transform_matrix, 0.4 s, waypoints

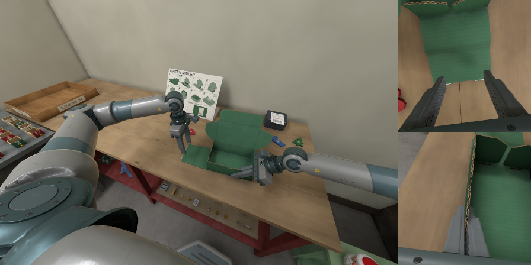R 489 31 20, -10 64 -76, 99 16 1, 3. L 507 302 66, 2 -12 -99, -99 -17 0, 66. Base. Head 26 43. Camera 127 38 595, 65 32 -68, 44 -90 0
right matrix: -0.127 0.987 -0.099 0.489 0.747 0.160 0.645 0.031 0.652 0.008 -0.758 0.020; gripper: 0.003
left matrix: 0.168 -0.986 0.021 0.507 -0.979 -0.169 -0.117 0.302 0.119 -0.001 -0.993 0.066; gripper: 0.066
base: 0.000 0.000 0.000
head: 0.461 0.751

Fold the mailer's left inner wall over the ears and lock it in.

right matrix: -0.123 0.987 -0.104 0.488 0.743 0.161 0.650 0.031 0.658 0.002 -0.753 0.008; gripper: 0.000
left matrix: 0.169 -0.986 -0.001 0.501 -0.986 -0.169 0.000 0.344 0.000 0.001 -1.000 0.012
